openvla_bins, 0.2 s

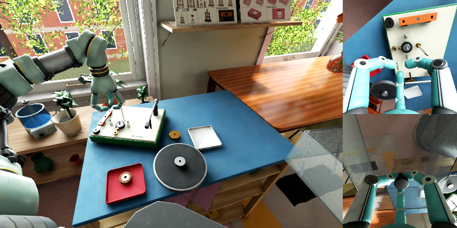R 456 107 236, 0 79 62, -91 -25 32, 15, tips 0 -13 144, 14 10 144, -13 10 145. L -245 -22 615, 0 79 62, -26 -60 76, 21, tips 0 20 132, 16 -9 131, -16 -9 131. Base. Head 24 38. Camera 533, 0 -79 -62

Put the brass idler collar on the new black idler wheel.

128 128 128 128 128 128 74 128 128 128 128 128 128 128 128 128 126 152 136 129 85 94 48 128 128 128 128 128 128 128 128 128 128 128 128 128 128
